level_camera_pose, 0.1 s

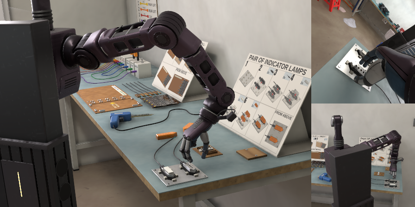R 83 563 1409, -1 100 0, -94 -1 -33, 32, tips 12 17 104, 20 61 105, 6 62 105, -8 34 53, -18 33 47. Base. Camera 615, -2 26 96, 100 7 0
R521641602499600500406499467032t500500500i500500500m500500500r500500500l500500500 B500500500

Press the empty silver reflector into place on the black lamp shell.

R522641602500600500406500466032r500500503l500500501
